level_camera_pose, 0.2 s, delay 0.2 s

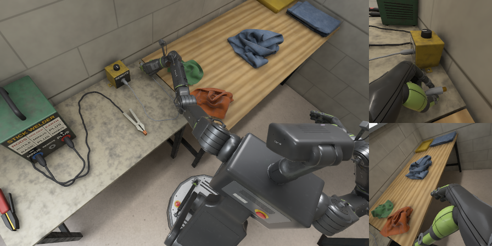R 613 689 409, -71 53 46, 61 15 78, 96, tips 15 -12 123, 21 106 124, 4 106 125, -13 107 122, -28 104 102. L -115 981 883, -46 72 52, 75 0 66, 5, tips 16 -32 124, 16 -59 125, 6 -45 63, -10 -42 56, -22 -42 51. Base. Camera 1022, 12 88 46, 99 -13 0
R653672352429553546561515578096t500500500i500500500m500500500r500500500l500500500 L471745471454572552575500566005t500500500i500500500m500500500r500500500l500500500 B500500500

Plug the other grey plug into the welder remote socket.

L472737453454572552575500566000t502481494i503519493r500498499
